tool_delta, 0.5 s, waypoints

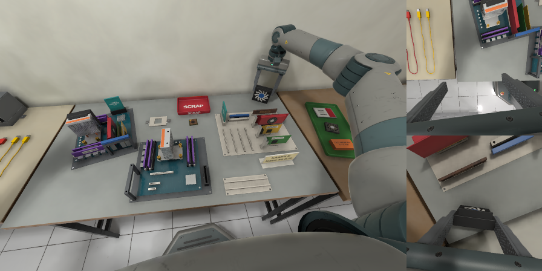R 323 495 695, 0 100 0, -90 0 44, 85. L -555 258 190, 0 100 0, 97 0 23, 128. Base. Head -12 52. Camera 565, 0 79 62, 100 0 0

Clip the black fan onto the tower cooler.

R510505436500500510489 L500500500 B500500500
